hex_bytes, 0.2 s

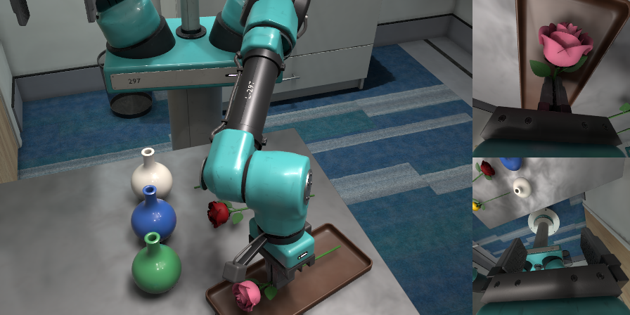R -280 345 761, 0 100 0, -99 0 -13, 94. L 77 662 493, 6 100 -7, -58 10 81, 3. Camera 700, 1 65 76, 100 -1 0

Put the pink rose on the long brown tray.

8008008008008008000007FE81085D800800800FF9
